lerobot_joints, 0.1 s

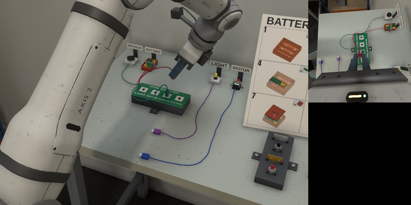R joints 37 37 87 33 66 59, 587 -260 128, 22 45 -86, 92 -40 3, 13. Torso joints 435. Camera -281 -212 680, 80 1 -60, 0 -100 -1
{"j1.pos": 37.2, "j2.pos": 37.3, "j3.pos": 87.4, "j4.pos": 33.1, "j5.pos": 65.6, "j6.pos": 59.3, "grip.pos": 12, "t1.pos": 434.7}

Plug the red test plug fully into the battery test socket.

{"j1.pos": 41.3, "j2.pos": 45.8, "j3.pos": 82.7, "j4.pos": 42.4, "j5.pos": 71.6, "j6.pos": 51.0, "grip.pos": 6, "t1.pos": 434.9}
